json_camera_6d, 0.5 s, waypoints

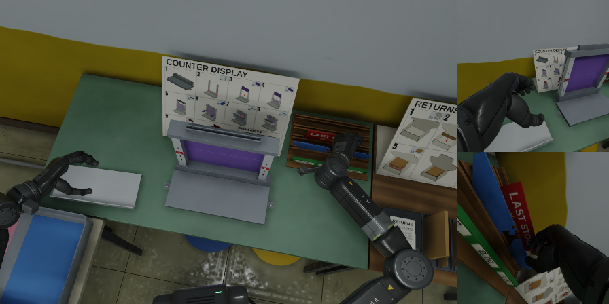R 402 -7 1183, 63 16 76, 3 -98 19, 16, tips 15 31 124, 21 62 125, 4 63 125, -12 63 122, -27 65 110. L -372 66 965, 64 19 74, -13 98 -14, 60, tips 15 -9 124, 21 -84 125, 4 -85 125, -12 -85 122, -28 -87 109. Base. Camera 1163, 2 -37 -93
{"right": {"position": [0.402, -0.007, 1.183], "rotation": [-0.773, 0.094, 0.628, 0.032, -0.982, 0.186], "gripper": 0.016, "thumb": [0.015, 0.031, 0.124], "index": [0.021, 0.062, 0.125], "middle": [0.004, 0.063, 0.125], "ring": [-0.012, 0.063, 0.122], "little": [-0.027, 0.065, 0.110]}, "left": {"position": [-0.372, 0.066, 0.965], "rotation": [0.757, 0.007, -0.653, -0.126, 0.983, -0.136], "gripper": 0.060, "thumb": [0.015, -0.009, 0.124], "index": [0.021, -0.084, 0.125], "middle": [0.004, -0.085, 0.125], "ring": [-0.012, -0.085, 0.122], "little": [-0.028, -0.087, 0.109]}, "base": [0.000, 0.000, 0.000]}

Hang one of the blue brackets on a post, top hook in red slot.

{"right": {"position": [0.402, 0.002, 1.205], "rotation": [-0.773, 0.094, 0.628, 0.032, -0.982, 0.186], "gripper": 0.016, "thumb": [0.015, 0.031, 0.124], "index": [0.021, 0.062, 0.125], "middle": [0.004, 0.062, 0.125], "ring": [-0.012, 0.063, 0.122], "little": [-0.027, 0.065, 0.110]}, "left": {"position": [-0.372, 0.065, 0.964], "rotation": [0.757, 0.007, -0.654, -0.126, 0.983, -0.136], "gripper": 0.061, "thumb": [0.015, -0.008, 0.124], "index": [0.021, -0.085, 0.125], "middle": [0.004, -0.085, 0.125], "ring": [-0.012, -0.085, 0.122], "little": [-0.027, -0.087, 0.110]}, "base": [0.000, 0.000, 0.000]}
